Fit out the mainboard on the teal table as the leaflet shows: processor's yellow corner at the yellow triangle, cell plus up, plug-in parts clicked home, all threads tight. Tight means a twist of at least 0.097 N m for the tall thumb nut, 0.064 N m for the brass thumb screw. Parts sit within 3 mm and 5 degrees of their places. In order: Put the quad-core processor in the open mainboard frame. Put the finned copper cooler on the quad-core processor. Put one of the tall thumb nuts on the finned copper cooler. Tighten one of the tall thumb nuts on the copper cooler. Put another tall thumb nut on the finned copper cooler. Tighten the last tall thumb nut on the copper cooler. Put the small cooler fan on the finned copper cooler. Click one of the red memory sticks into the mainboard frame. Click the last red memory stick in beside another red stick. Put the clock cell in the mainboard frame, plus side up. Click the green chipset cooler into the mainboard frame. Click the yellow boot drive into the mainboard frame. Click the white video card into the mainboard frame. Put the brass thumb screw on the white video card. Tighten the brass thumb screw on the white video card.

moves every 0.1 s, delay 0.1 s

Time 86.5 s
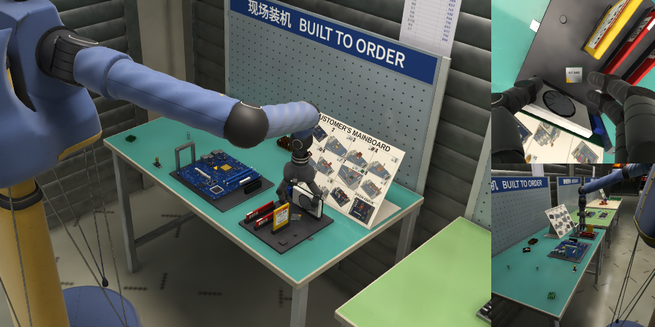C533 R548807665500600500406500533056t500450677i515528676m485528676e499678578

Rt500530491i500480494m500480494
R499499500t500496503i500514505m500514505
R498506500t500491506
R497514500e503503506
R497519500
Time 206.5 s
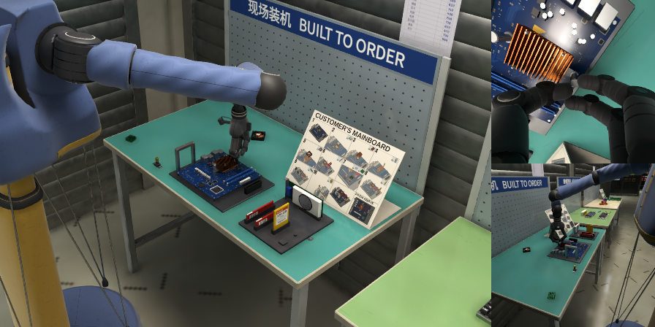C533 R496810750500600500535500594000t500488661i515515663m485499656e516689651

R499500499500511500500
R498500499500520500500
R498500499500525500500
R498500499499525500500i500474484
R499500500499516500500
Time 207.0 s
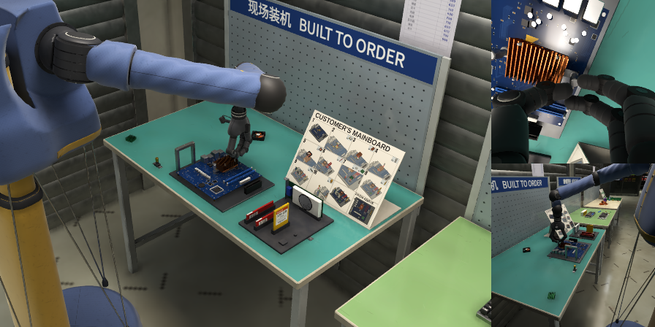C533 R496810750500600501557500582000t500488661i515515663m485499656e516691649

R499500500500506500500
hold
hold
R499500500499511500500e500499502
R499500500499522500500
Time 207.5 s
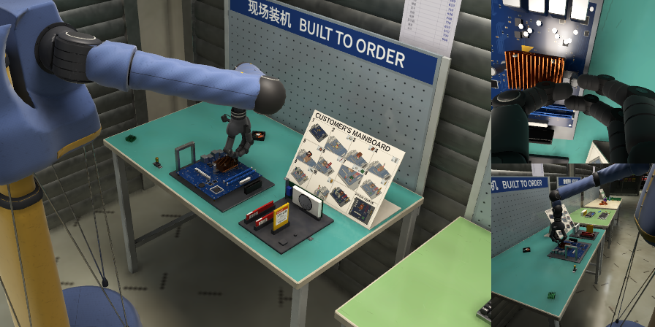C533 R496810750500600500568500573000t500488661i515515663m485499656e516692649

R498500500500527500500
R499500500500525500500
R499500500500516500500
hold
hold
